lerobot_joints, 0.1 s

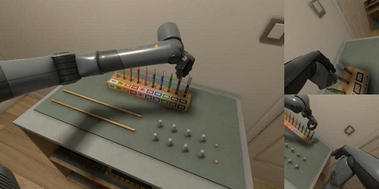R joints 51 92 -31 119 92 -66 22, 565 -279 332, 0 1 -100, 92 38 0, 96, tips 17 -13 122, 29 106 123, 6 107 125, -18 107 121. L joints 61 31 -46 75 40 -68 32, 748 86 178, 5 4 -100, -96 26 -4, 9, tips 16 -32 124, 24 -57 125, 6 -57 125, -13 -42 58. Torso joints 643. Base. Camera 209 -131 562, 56 46 -69, 66 -75 4
{"right_j1.pos": 50.9, "right_j2.pos": 92.2, "right_j3.pos": -31.3, "right_j4.pos": 118.5, "right_j5.pos": 91.9, "right_j6.pos": -66.2, "right_j7.pos": 21.9, "right_grip.pos": 100, "right_thumb_x.pos": 16.8, "right_thumb_y.pos": -12.7, "right_thumb_z.pos": 121.9, "right_index_x.pos": 29.1, "right_index_y.pos": 106.0, "right_index_z.pos": 123.5, "right_middle_x.pos": 5.6, "right_middle_y.pos": 107.0, "right_middle_z.pos": 124.6, "right_ring_x.pos": -18.0, "right_ring_y.pos": 106.8, "right_ring_z.pos": 121.1, "left_j1.pos": 60.9, "left_j2.pos": 30.6, "left_j3.pos": -45.6, "left_j4.pos": 74.9, "left_j5.pos": 40.5, "left_j6.pos": -68.2, "left_j7.pos": 31.6, "left_grip.pos": 10, "left_thumb_x.pos": 15.8, "left_thumb_y.pos": -31.6, "left_thumb_z.pos": 123.6, "left_index_x.pos": 24.4, "left_index_y.pos": -57.5, "left_index_z.pos": 124.6, "left_middle_x.pos": 5.6, "left_middle_y.pos": -57.3, "left_middle_z.pos": 125.2, "left_ring_x.pos": -13.5, "left_ring_y.pos": -42.2, "left_ring_z.pos": 58.2, "t1.pos": 642.8, "forward.pos": 0.0, "left.pos": 0.0, "turn_left.pos": 0.0}

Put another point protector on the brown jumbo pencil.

{"right_j1.pos": 50.8, "right_j2.pos": 92.2, "right_j3.pos": -31.3, "right_j4.pos": 118.6, "right_j5.pos": 91.9, "right_j6.pos": -66.2, "right_j7.pos": 21.9, "right_grip.pos": 100, "right_thumb_x.pos": 16.8, "right_thumb_y.pos": -12.7, "right_thumb_z.pos": 121.9, "right_index_x.pos": 29.1, "right_index_y.pos": 105.9, "right_index_z.pos": 123.5, "right_middle_x.pos": 5.6, "right_middle_y.pos": 107.0, "right_middle_z.pos": 124.6, "right_ring_x.pos": -18.0, "right_ring_y.pos": 106.8, "right_ring_z.pos": 121.1, "left_j1.pos": 61.7, "left_j2.pos": 31.0, "left_j3.pos": -44.9, "left_j4.pos": 76.1, "left_j5.pos": 41.0, "left_j6.pos": -70.0, "left_j7.pos": 31.7, "left_grip.pos": 13, "left_thumb_x.pos": 15.8, "left_thumb_y.pos": -29.6, "left_thumb_z.pos": 122.6, "left_index_x.pos": 24.4, "left_index_y.pos": -60.5, "left_index_z.pos": 124.7, "left_middle_x.pos": 5.6, "left_middle_y.pos": -60.3, "left_middle_z.pos": 125.2, "left_ring_x.pos": -13.4, "left_ring_y.pos": -42.3, "left_ring_z.pos": 58.2, "t1.pos": 642.8, "forward.pos": 0.0, "left.pos": 0.0, "turn_left.pos": 0.0}
